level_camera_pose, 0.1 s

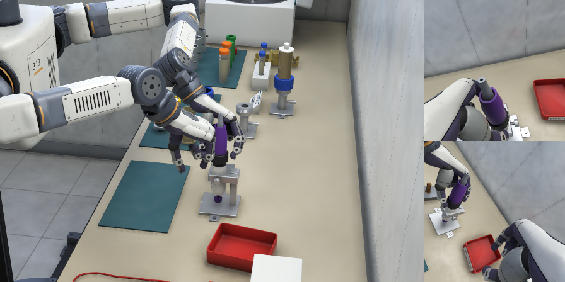R -23 682 1169, 1 100 0, 93 -1 37, 17, tips 15 24 124, 15 69 126, 7 43 74, -10 40 66, -21 39 60. L 35 753 1344, 2 91 -41, -100 0 -7, 47, tips 15 -16 124, 24 -77 125, 7 -78 125, -10 -41 66, -21 -39 60. Camera 897, 1 47 88, 100 -2 0
R494671542501600500593499537017t500500500i500500500m500500500r500500500l500500500 L509688586502591459400500493047t500500500i500500500m500500500r500500500l500500500

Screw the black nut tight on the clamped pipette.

Rt500499500 L508688586521591465416500446047
